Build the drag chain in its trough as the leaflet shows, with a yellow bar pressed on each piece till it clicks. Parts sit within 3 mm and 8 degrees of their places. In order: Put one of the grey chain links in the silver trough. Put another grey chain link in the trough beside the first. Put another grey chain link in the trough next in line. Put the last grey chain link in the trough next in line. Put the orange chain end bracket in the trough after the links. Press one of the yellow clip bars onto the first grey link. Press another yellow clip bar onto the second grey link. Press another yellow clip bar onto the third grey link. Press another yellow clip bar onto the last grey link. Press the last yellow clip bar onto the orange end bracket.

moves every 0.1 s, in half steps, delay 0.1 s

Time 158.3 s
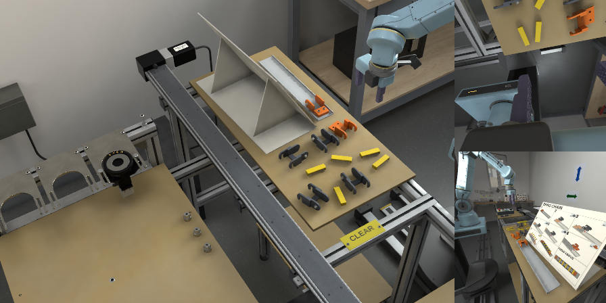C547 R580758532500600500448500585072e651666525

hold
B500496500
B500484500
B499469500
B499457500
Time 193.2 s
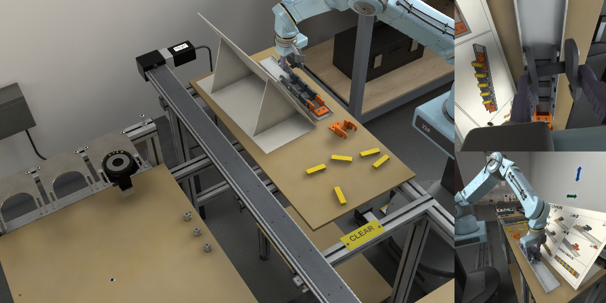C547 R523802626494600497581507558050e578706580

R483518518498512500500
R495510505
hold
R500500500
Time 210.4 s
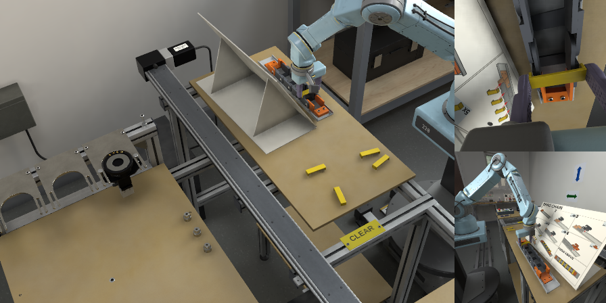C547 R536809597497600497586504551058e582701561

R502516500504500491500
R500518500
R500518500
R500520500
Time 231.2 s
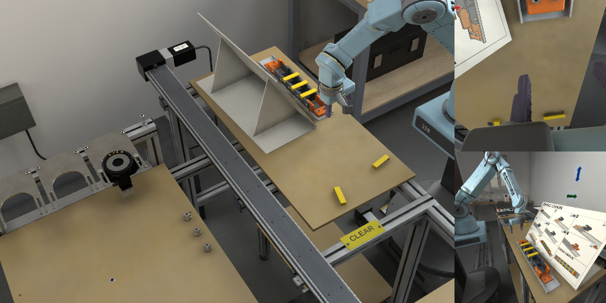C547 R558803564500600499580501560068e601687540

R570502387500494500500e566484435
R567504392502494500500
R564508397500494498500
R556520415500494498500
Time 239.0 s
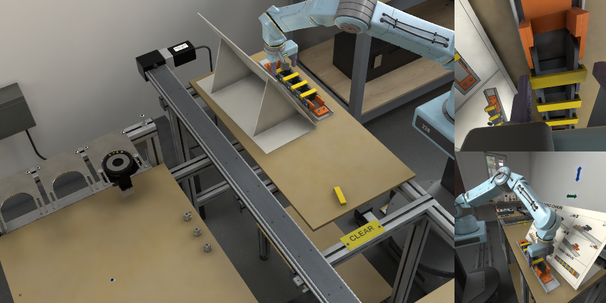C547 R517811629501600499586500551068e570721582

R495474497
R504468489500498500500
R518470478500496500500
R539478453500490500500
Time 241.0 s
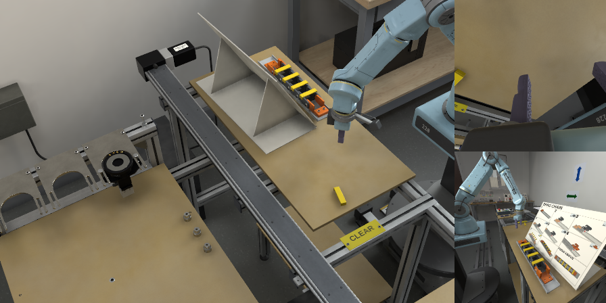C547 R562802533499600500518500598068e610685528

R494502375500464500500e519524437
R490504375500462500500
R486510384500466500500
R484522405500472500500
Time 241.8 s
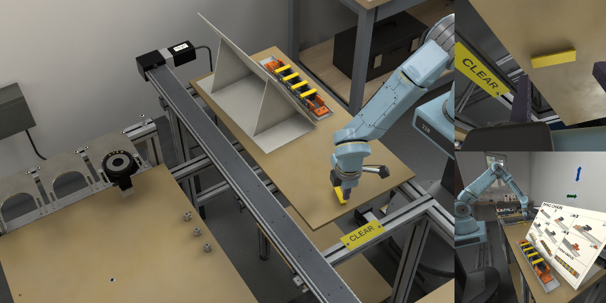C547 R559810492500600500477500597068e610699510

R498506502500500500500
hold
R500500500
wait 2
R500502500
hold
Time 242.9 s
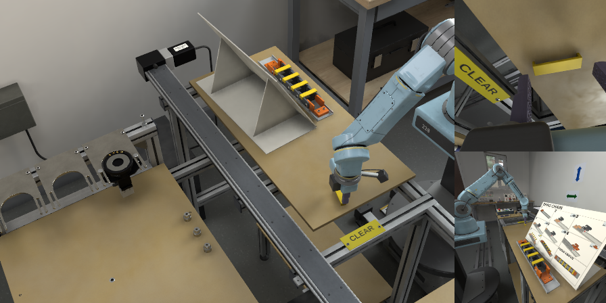C547 R559813492500600500477500597068e609700509

R500530502
R499522504500500500460
R499512504500500500460
R499504504500500500460
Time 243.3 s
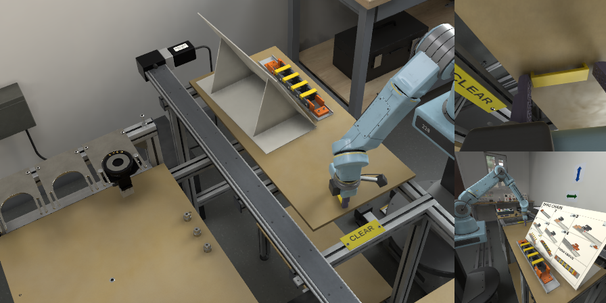C547 R559818493500600500476500597066e606702509

R501500504500500500460
R500500502500500500490
R500500500500500500490
R500500500500500500490
hold
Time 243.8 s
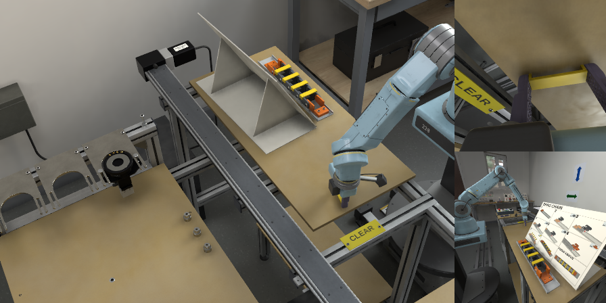C547 R559818493500600499476501597058e606702509

hold
R500482500
R500464502
R505450515500504500500
R508446537500510502500
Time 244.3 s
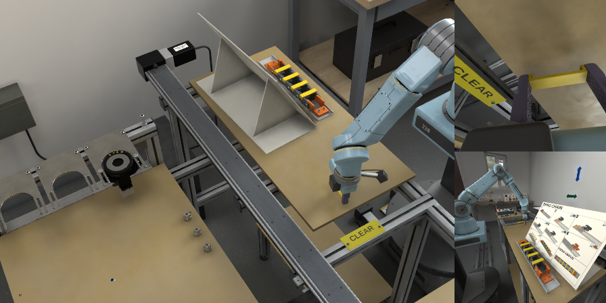C547 R559813494500600499476501597058e607700510

R513452573500520502500
R519468602500530500500
R515484621498534498500
R511494631498536500500
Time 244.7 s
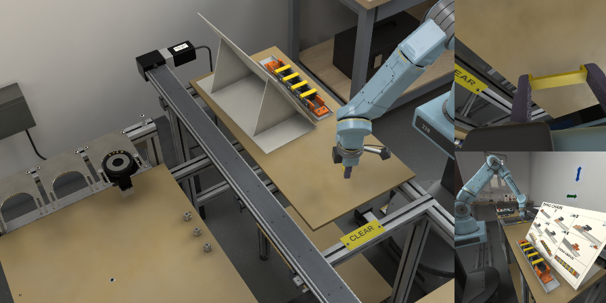C547 R562804511499600499493501600058e612690519

R504498636500536500500e482480559
R500500635500536500500
R491500633500534500500
R481500633500534500500
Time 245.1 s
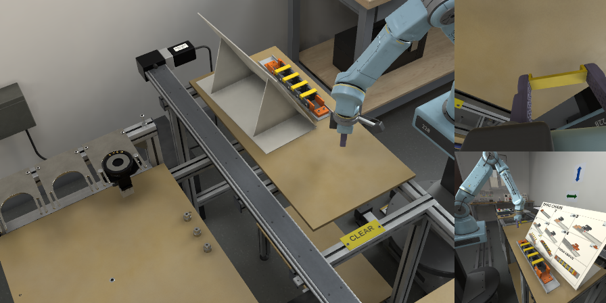C547 R562803541498600498520502598058e608684533

R474500630498534500500
R468500629498534500500
R461500627500532500500
R453500626500530500500
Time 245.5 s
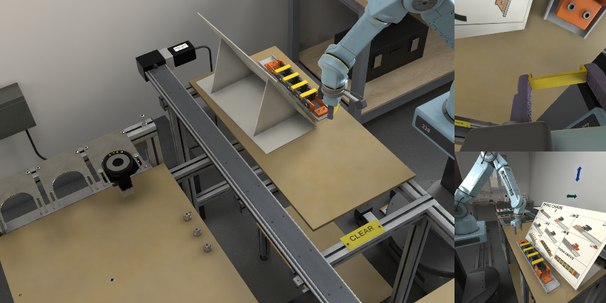C547 R555803569498600498545503589058e600685549

R447500626498530502500
R444500622498530502500
R439500617500528500500
R434500616500526500500e449552549
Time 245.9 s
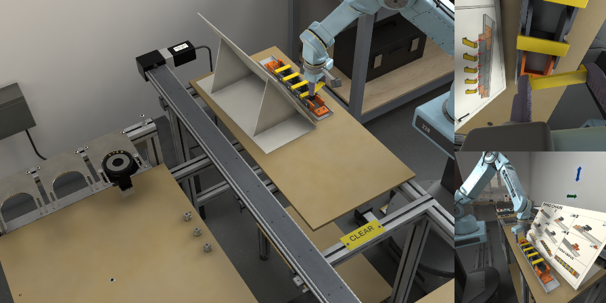C547 R543803596497600497564504577058e590691563

R430500615498526500500
R425500612498526502500
R422502608498526502500
R424502604498524502500
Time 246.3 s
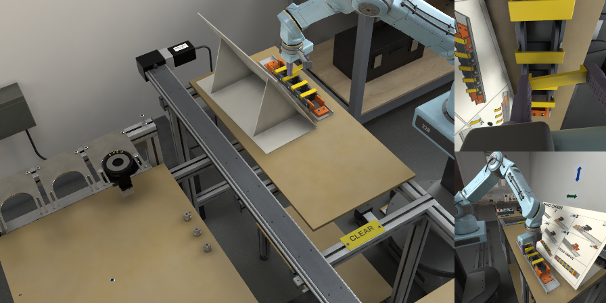C547 R527803621496600497577505563058e579704575

R429506592498520502500
R440512576500516502500
R461518547500510500500
R478522523500506500500
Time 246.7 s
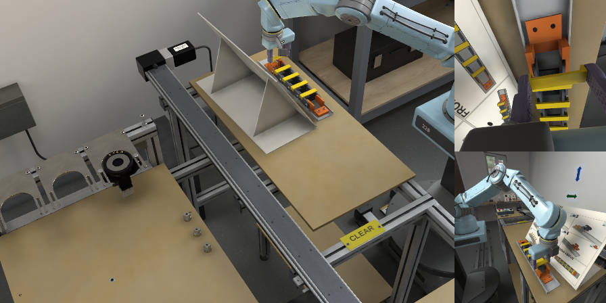C547 R512806640496600497586505551058e571723592

hold
R498504498
hold
hold
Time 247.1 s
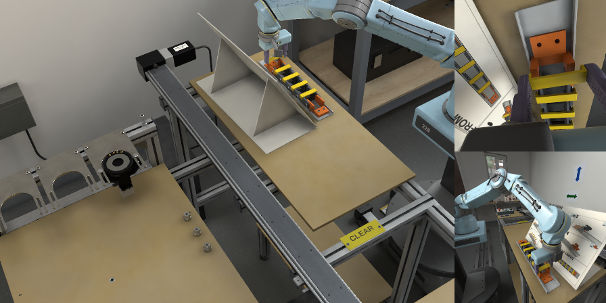C547 R511807641495600497586506550058e570725593

R500500500
R500500500
R498504498498498502500
R497508496
R497510496
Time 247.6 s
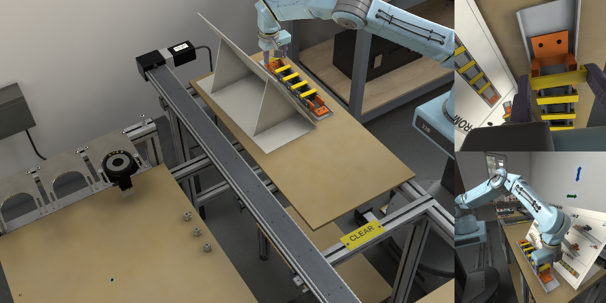C547 R511808640494600496586507551058e570726593

R497510496502500498500
R498512500503500493500
R500514502505500493500
R500518500503500495500
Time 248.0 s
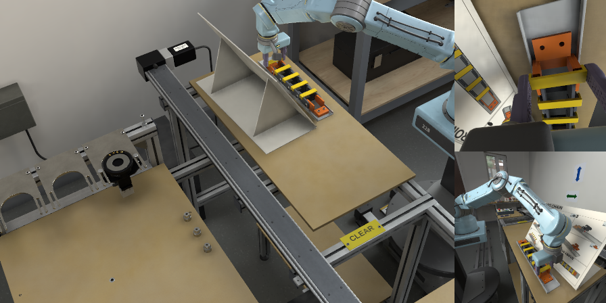C547 R511811640497600498586503551058e569728593

R500520498502500498500
R500520498
R500516500
R500506500
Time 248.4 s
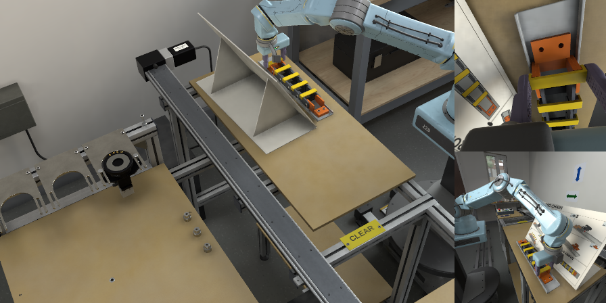C547 R511811640500600500586500551058e568730592

R500496500
R500494500
hold
hold
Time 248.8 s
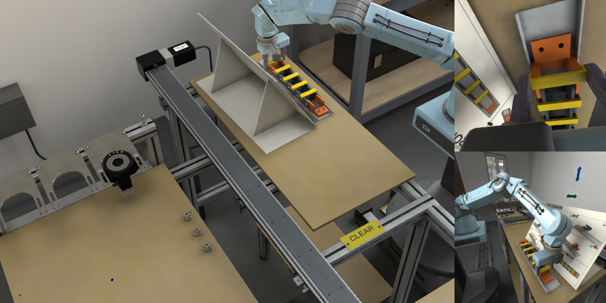C547 R511811640499600499586501551058e569729592

hold
R500502500
R500506500500500500510
hold
hold
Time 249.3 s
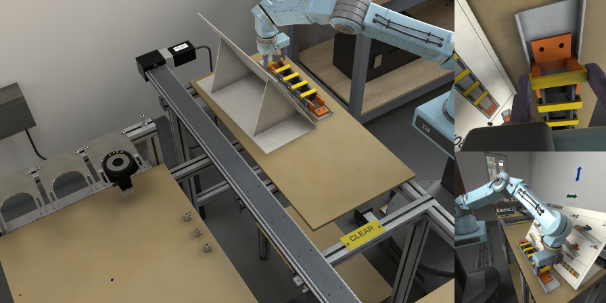C547 R511811640499600499586501551063e568729592

R500500500
R500498500
R498486498
R495470497500500500503
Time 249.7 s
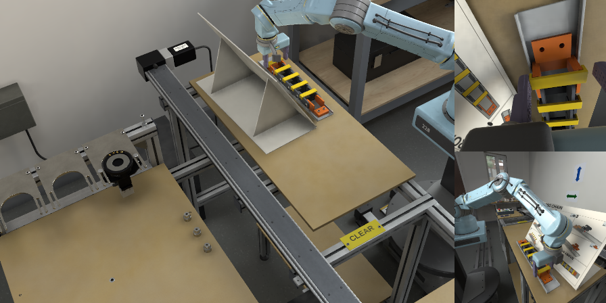C547 R511811640499600499586501551068e568729592

R500440500
R509416506500500500503
R521406514
R528414517e524452497
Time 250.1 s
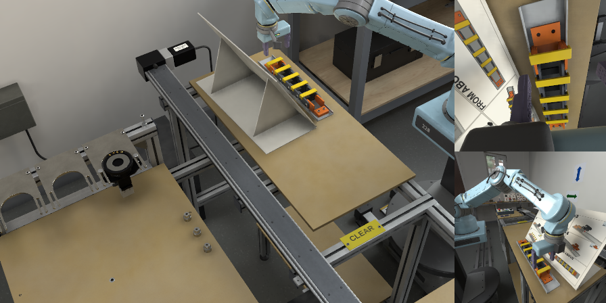C547 R512796641498600499586502551072e571722592

R526434515
R516460509
R507484505
R502496502
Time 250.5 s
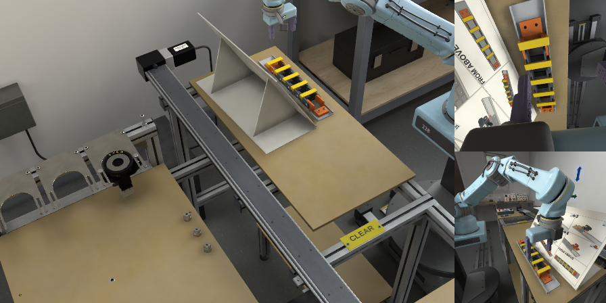C547 R516784644499600499586502551072e575714591

hold
hold
hold
hold
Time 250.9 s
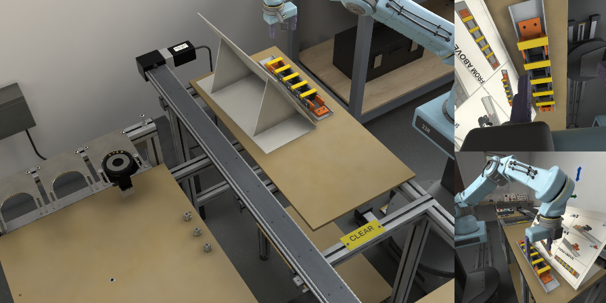C547 R517784644499600499586502551072e576714591

hold
hold
hold
hold
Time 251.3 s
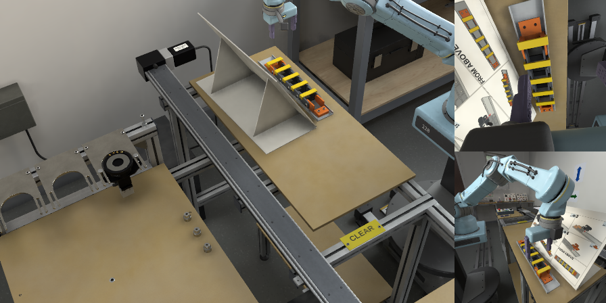C547 R517784644499600499586502551072e576714591

done
